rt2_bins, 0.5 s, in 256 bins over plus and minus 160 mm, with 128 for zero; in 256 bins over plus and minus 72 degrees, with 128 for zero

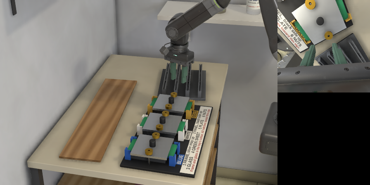R 528 -51 137, 0 0 -100, 95 -31 0, 40. Base. Camera 17 1526 948, 35 -81 -47, -92 -39 -2

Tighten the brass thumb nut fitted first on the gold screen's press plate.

0 97 124 171 128 128 128 70 128 128 128
